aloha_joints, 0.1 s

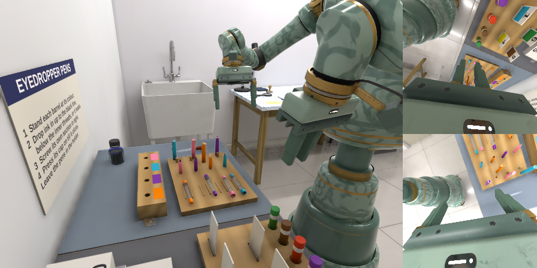R joints 42 36 -51 115 103 -105 3, 380 -94 174, -3 42 -91, 100 3 -2, 110. L joints 19 55 -23 126 106 -114 13, 353 262 178, 8 -25 -96, 94 34 -1, 22. Torso joints 451. Base. Camera 550 597 367, -8 -92 -39, -100 8 0
[0.340, 0.958, -0.403, 2.203, 1.842, -1.994, 0.228, 0.20, 0.741, 0.636, -0.884, 2.008, 1.790, -1.837, 0.046, 1.00, 0.451, 0.000, 0.000, 0.000]

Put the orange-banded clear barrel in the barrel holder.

[0.341, 0.959, -0.404, 2.205, 1.842, -1.995, 0.232, 0.20, 0.740, 0.638, -0.883, 2.011, 1.790, -1.836, 0.046, 1.00, 0.451, 0.029, 0.003, 0.025]
